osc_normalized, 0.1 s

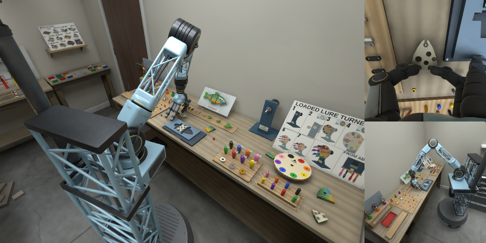R 691 40 25, -6 2 -100, -92 39 7, 24, tips 0 -25 158, 30 115 165, 0 21 160, -30 116 164. Base. Camera -332 -458 773, 73 35 -59, 40 -92 -4

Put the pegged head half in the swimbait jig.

[-0.078, -0.051, 0.054, -0.001, -0.004, 0.006, 0.89, 0.000, 0.009, -0.004, 0.000, 0.000, 0.000, 0.000, -0.008, -0.003, 0.000, -0.014, 0.011, 0.000, 0.000, 0.000]
